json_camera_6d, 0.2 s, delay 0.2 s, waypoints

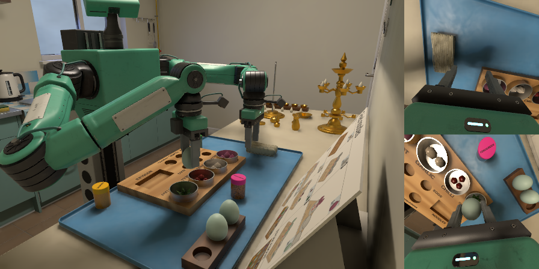R -31 64 701, 2 95 31, 49 26 -83, 44. L 177 23 953, 2 95 31, -48 28 -83, 70. Camera 401, -1 -95 -32
{"right": {"position": [-0.031, 0.064, 0.701], "rotation": [0.873, -0.163, 0.459, 0.487, 0.263, -0.833], "gripper": 0.044}, "left": {"position": [0.177, 0.023, 0.953], "rotation": [0.879, 0.133, -0.458, -0.477, 0.280, -0.833], "gripper": 0.070}}

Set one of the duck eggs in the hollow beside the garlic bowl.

{"right": {"position": [-0.040, 0.040, 0.791], "rotation": [0.870, -0.170, 0.462, 0.492, 0.266, -0.829], "gripper": 0.042}, "left": {"position": [0.226, 0.015, 1.014], "rotation": [0.883, 0.132, -0.451, -0.469, 0.281, -0.837], "gripper": 0.070}}
